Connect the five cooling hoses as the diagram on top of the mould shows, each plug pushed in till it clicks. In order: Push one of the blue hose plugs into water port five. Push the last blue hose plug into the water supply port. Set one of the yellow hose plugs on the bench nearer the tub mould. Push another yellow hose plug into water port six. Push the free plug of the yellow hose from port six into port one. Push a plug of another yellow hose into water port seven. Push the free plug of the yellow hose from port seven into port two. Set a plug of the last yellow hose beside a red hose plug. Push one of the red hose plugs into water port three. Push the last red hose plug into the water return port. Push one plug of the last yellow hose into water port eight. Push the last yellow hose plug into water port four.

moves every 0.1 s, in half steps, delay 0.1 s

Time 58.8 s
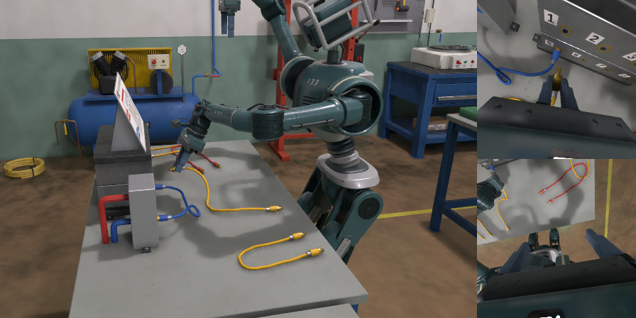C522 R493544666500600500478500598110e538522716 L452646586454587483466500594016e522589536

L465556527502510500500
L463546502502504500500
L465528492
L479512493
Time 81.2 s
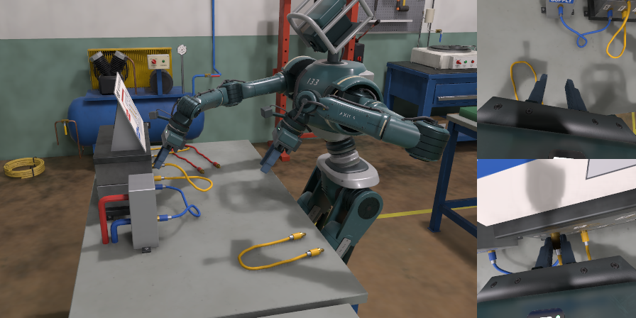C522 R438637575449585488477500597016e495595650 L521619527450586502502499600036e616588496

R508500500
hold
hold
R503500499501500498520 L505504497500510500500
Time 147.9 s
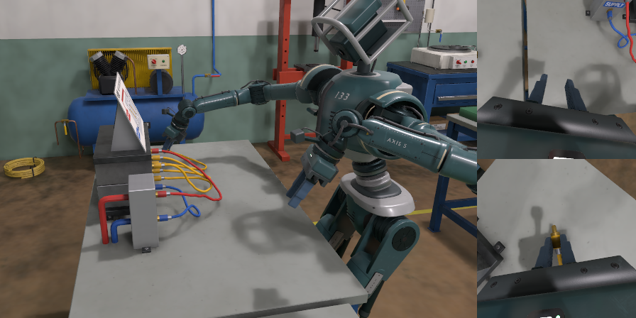C522 R429661674453587517533500594016e525602686 L534619475449586501501500600036e629588446

R528438400500464500500
R530438392500460500500
R530440392500460500500
R530440392499460497500
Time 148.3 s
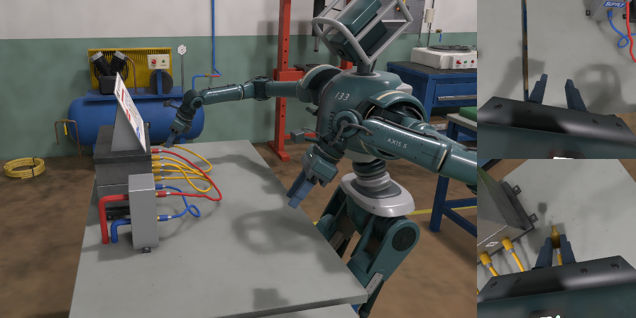C522 R435647653450586504508500600016e527598689 L534619475449586501501500600036e629589446

R527444395499462497500e485484489
R513456408500468500500
R497472425500474500500
R478494451498484499500
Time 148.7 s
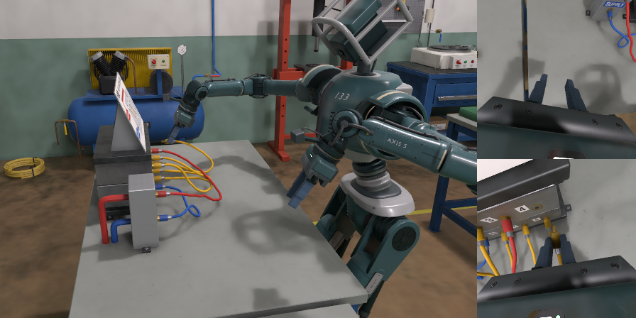C522 R439637632451587491481500598016e524595687 L534619475449586501501500600036e629588446

R470508476
R480510491
hold
hold
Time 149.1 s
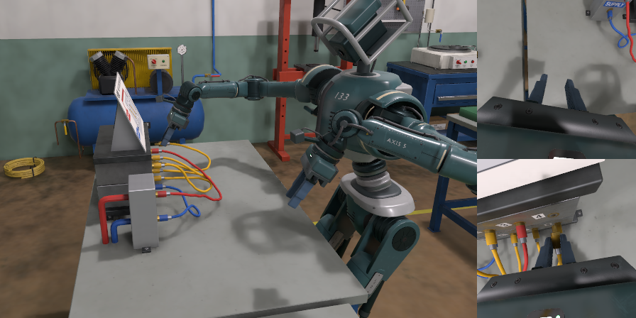C522 R435638627452587488477500597016e519596681 L534619475449586501501500600036e629588446

hold
hold
R489502501
R479502501499500502500
R477502499
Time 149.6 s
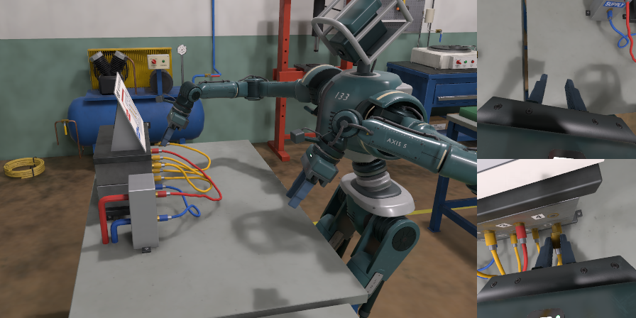C522 R434638627452587488477500597016e519597681 L534619475449586501501500600036e629588446

R482500498
R484498497
R486498498
R487500496
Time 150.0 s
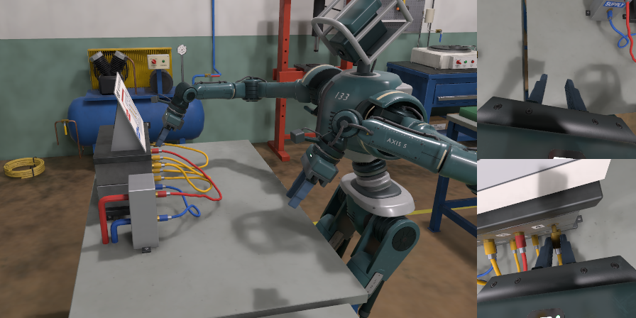C522 R430638627451586488477500597016e517597678 L534619475449586501501500600036e629588446

R484500497
R480500496
R478500495
R474502496
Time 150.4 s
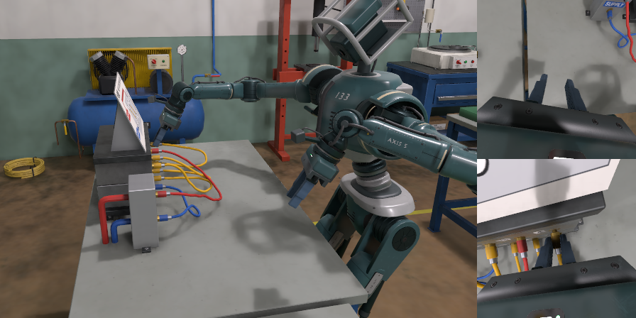C522 R428638626452587488477500597016e515597676 L534619475449586501501500600036e629588446

R470502495
R472502495
R472502495
hold
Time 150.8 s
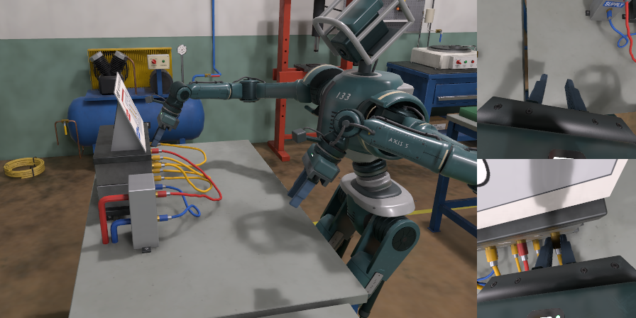C522 R426638626453588489477500597016e514597673 L535618476449586501501500600036e629588446

hold
R482502496
R492502499
R500500500
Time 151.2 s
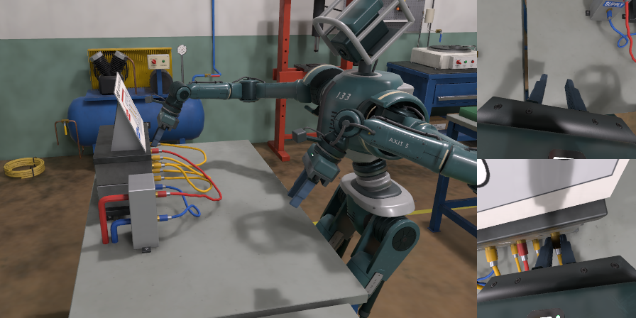C522 R426638626454588489477500597016e514597673 L535619476449586501501500600036e629589446

R506500502
R506500500
R506500500
hold
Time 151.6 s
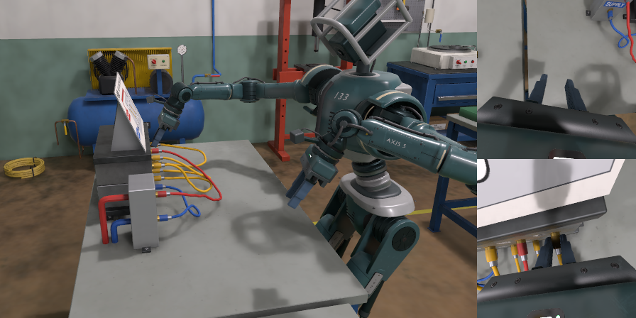C522 R426638626451586488477500597016e515597676 L534619475449586501501500600036e629589446

hold
R502500501501498498520
R500500500
hold
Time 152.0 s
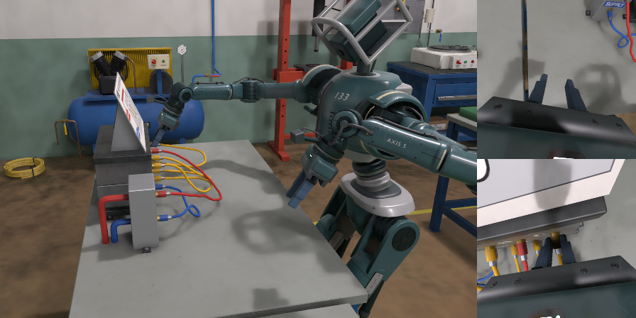C522 R427638626451586488476500597021e515597675 L534619475449586501501500600036e629588446

R504498501
R516482503
R529464507e514478523
R545450510
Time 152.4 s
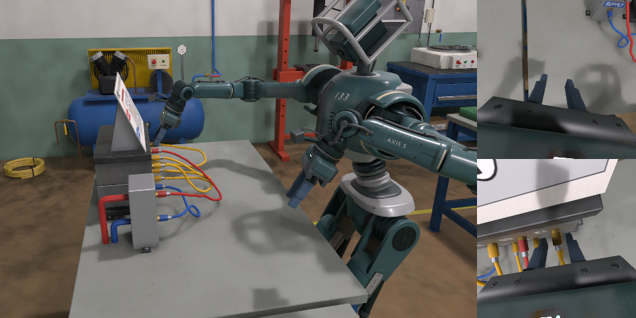C522 R429635626451586488476500597036e516597676 L534619475449586501501500600036e629588446

R558444515
R576442518
R588446522
R586452521500500500500
